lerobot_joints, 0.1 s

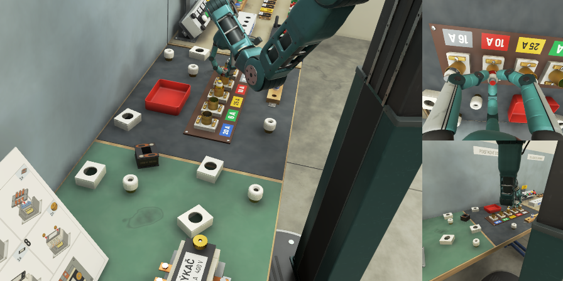R joints 66 25 89 -37 -95 -122, 204 -442 65, 0 1 -100, 69 72 0, 16, tips 0 -16 151, 15 8 151, -14 8 151. Torso joints 667. Base. Camera 423 771 749, -12 -77 -62, -99 10 8
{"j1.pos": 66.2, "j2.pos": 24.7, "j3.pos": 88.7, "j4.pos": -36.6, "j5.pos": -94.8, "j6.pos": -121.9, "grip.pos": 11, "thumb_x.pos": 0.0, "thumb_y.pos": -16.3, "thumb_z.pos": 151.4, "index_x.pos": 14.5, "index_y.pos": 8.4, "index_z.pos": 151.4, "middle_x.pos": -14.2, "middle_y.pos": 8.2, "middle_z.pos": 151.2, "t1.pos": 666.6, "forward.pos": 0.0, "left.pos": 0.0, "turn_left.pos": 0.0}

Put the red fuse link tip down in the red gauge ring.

{"j1.pos": 66.2, "j2.pos": 24.7, "j3.pos": 88.8, "j4.pos": -36.6, "j5.pos": -94.9, "j6.pos": -121.9, "grip.pos": 1, "thumb_x.pos": 0.0, "thumb_y.pos": -11.3, "thumb_z.pos": 148.4, "index_x.pos": 8.5, "index_y.pos": 3.4, "index_z.pos": 148.4, "middle_x.pos": -8.2, "middle_y.pos": 4.2, "middle_z.pos": 148.2, "t1.pos": 666.6, "forward.pos": 0.0, "left.pos": 0.0, "turn_left.pos": 0.0}
